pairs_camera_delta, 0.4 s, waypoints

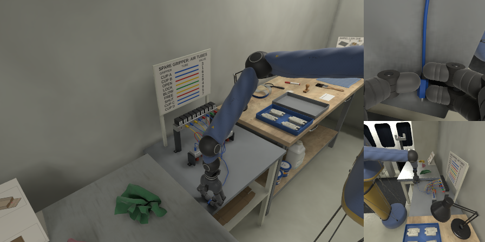R 148 406 1077, 7 83 55, 78 29 -55, 4, tips 0 -17 159, 15 7 160, -15 13 160. Base. Camera 941, -7 -84 -54

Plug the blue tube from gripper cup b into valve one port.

position x=+0 y=+0 z=+0 grip=-4 thumb thumb_x=+0 thumb_y=+4 thumb_z=-2 index index_x=+0 index_y=-2 index_z=-1 middle middle_x=+0 middle_y=-3 middle_z=-1 | base forward=+0 left=+0 turn_left=+0.0
